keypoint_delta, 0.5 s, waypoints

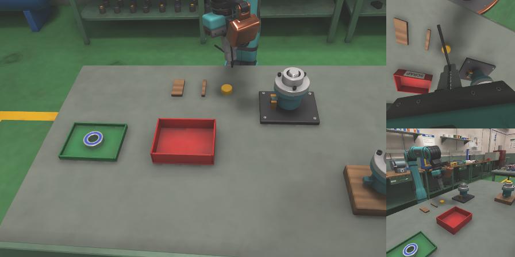R 60 538 766, 9 98 -17, 90 -1 44, 4. Camera 662, -5 73 68, 100 7 0

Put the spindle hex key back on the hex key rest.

R449529540442496514427496466
